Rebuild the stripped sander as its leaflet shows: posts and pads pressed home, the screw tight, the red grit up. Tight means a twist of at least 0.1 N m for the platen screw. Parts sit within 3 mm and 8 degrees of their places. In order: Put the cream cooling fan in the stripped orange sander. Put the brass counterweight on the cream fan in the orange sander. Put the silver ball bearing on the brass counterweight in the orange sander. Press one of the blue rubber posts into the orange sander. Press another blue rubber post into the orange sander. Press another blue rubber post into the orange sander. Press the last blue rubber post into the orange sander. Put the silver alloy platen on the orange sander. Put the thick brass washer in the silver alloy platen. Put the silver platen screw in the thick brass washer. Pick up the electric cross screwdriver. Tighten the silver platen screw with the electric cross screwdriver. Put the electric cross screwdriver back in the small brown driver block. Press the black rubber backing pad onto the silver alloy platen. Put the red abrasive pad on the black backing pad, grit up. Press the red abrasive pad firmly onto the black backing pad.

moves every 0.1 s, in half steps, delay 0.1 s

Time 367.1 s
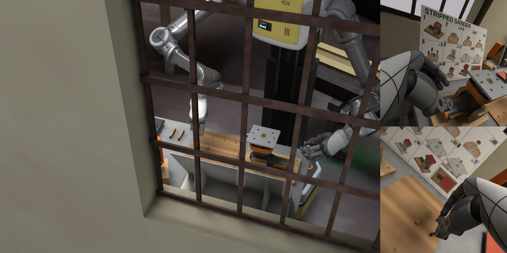C543 R497816591500600499482499402000t518542622i520561624m507548573r489545564e455771694 L593804553429557541550500586026t515471634i524428636m506428635r489427631e678804630

R566404474i500496498e511466424
R576418469t500504499i500495498m500500499r500500499e525474413
R586434464t500505498m500500498r500500498e537478407
R598454461t500504498
R605472459t500505498m500500498
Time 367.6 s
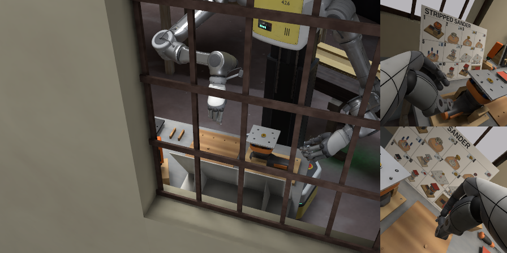C543 R516795583500600499482499402000t518542622i519560624m507548572r489545564e460764675 L593804553429557541550500586026t515471634i524428636m506428635r489427631e678804630

R607490458t500504499r500501499
R608500456t500505498
R605504457t500505498i501494497e579500426
R600504460498500501500t500505498e577496434
R581502468t500505498
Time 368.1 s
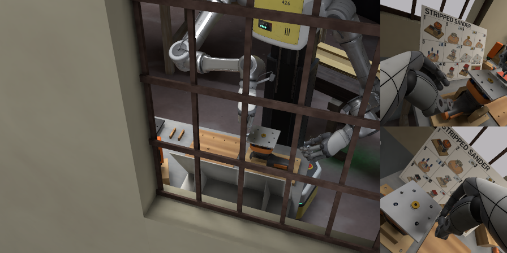C543 R541794573500600500482500402000t518542622i519560624m507548570r489546562e479765653 L594804553429557541550500586026t515471634i524428636m506428635r489427631e678804630

R559502478t500505498
R530500490t499505498m500500499
R509500499t499503499i501495498m499500500
Rt499503499i501496498m499500501r500499501
R499498504t499503499m500500502r500499502
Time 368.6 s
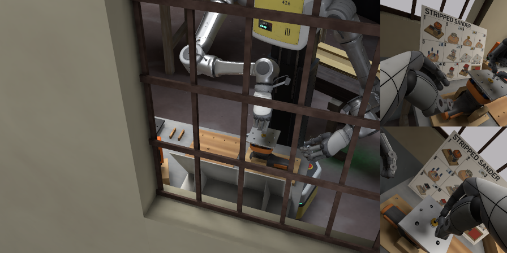C543 R554795567499600499482499402000t518542622i519560624m507548570r489546562e490764645 L594804553429557541550500586026t515471634i524428636m506428635r489427631e678804630

Rt499503499m500500503
R501500504496500499500t499503499
R499502504494500500500t499503499r500500501
R496504505493500502500t499503499
R499504504493498502500t499503499
